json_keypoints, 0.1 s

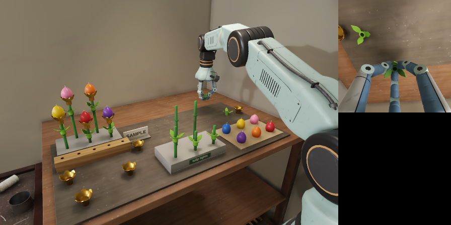R 501 -456 95, 2 -1 -100, 86 51 1, 11, tips 0 -13 146, 11 6 146, -13 8 146. Base. Camera 31 407 452, 57 -71 -41, -79 -62 -2
{"arm": {"points": [498.9, -454.7, 215.1, 487.8, -464.4, 94.9, 514.8, -448.5, 95.3], "thumb": [0.0, -12.9, 145.8], "index": [11.4, 6.0, 145.7], "middle": [-13.3, 7.6, 145.9]}, "base": [0.0, 0.0, 0.000]}

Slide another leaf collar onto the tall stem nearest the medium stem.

{"arm": {"points": [491.0, -418.4, 249.1, 481.9, -422.9, 129.1, 499.9, -414.1, 129.1], "thumb": [0.0, -1.9, 140.8], "index": [-2.6, 0.0, 137.7], "middle": [0.7, -0.4, 137.9]}}
